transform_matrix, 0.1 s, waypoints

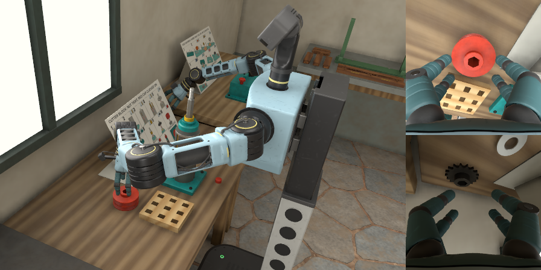R 618 -385 91, 58 36 -73, -52 85 1, 54, tips 19 -35 131, 19 35 131, -19 35 131, -19 -35 131. L 466 206 85, 0 0 -100, 36 -93 0, 66, tips 18 41 131, 19 -41 131, -19 -41 131, -19 41 131. Base. Camera -81 1073 954, 26 -80 -53, -92 -37 11
right matrix: -0.630 -0.519 0.578 0.618 -0.372 0.855 0.362 -0.385 -0.682 0.013 -0.731 0.091; gripper: 0.054; thumb: 0.019 -0.035 0.131; index: 0.019 0.035 0.131; middle: -0.019 0.035 0.131; ring: -0.019 -0.035 0.131
left matrix: 0.933 0.359 -0.001 0.466 0.359 -0.933 0.000 0.206 -0.001 0.000 -1.000 0.085; gripper: 0.066; thumb: 0.018 0.041 0.131; index: 0.019 -0.041 0.131; middle: -0.019 -0.041 0.131; ring: -0.019 0.041 0.131
base: 0.000 0.000 0.000

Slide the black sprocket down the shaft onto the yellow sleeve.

right matrix: -0.682 -0.354 0.639 0.658 -0.259 0.935 0.241 -0.390 -0.683 -0.001 -0.730 0.063; thumb: 0.019 -0.036 0.131; index: 0.019 0.036 0.131; middle: -0.019 0.033 0.131; ring: -0.019 -0.033 0.131
left matrix: 0.934 0.358 -0.007 0.466 0.358 -0.934 0.000 0.206 -0.006 -0.002 -1.000 0.085; gripper: 0.067; middle: -0.019 -0.040 0.131; ring: -0.019 0.040 0.131
